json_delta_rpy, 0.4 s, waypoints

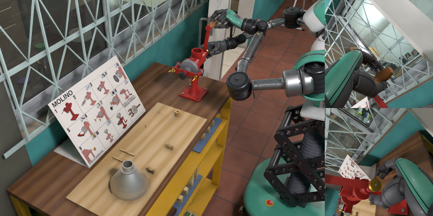R 584 38 184, 0 100 -1, 97 -1 -24, 47, tips 15 16 124, 24 78 125, 6 77 125, -10 40 66, -21 39 59. L 561 8 338, 85 14 -52, -52 3 -85, 22, tips 15 -27 124, 23 -64 125, 6 -64 125, -10 -43 56, -22 -42 51. Base. Camera 17 1468 1024, 39 -68 -62, -87 -50 0

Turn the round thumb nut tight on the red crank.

{"right": {"position": {"x": 2.5, "y": -0.2, "z": 0.0}, "rotation": {"roll": 0.1, "pitch": -22.2, "yaw": -0.4}, "thumb": {"thumb_x": -0.1, "thumb_y": 0.0, "thumb_z": 0.0}, "index": {"index_x": 0.0, "index_y": -0.2, "index_z": 0.0}, "middle": {"middle_x": -0.1, "middle_y": -0.7, "middle_z": -0.1}, "little": {"little_x": 0.5, "little_y": 0.1, "little_z": -0.2}}, "left": {"position": {"x": -0.2, "y": 0.5, "z": 0.5}, "rotation": {"roll": 0.0, "pitch": -0.1, "yaw": 0.0}, "grip": 0.08, "thumb": {"thumb_x": 1.6, "thumb_y": -30.8, "thumb_z": -11.9}, "index": {"index_x": -1.7, "index_y": 14.8, "index_z": -5.1}, "middle": {"middle_x": -0.3, "middle_y": 12.1, "middle_z": -5.1}, "ring": {"ring_x": -0.4, "ring_y": 0.5, "ring_z": 0.3}, "little": {"little_x": 0.6, "little_y": 0.6, "little_z": 0.9}}, "base": {"forward": 0.1, "left": -0.1, "turn_left": 0.0}}
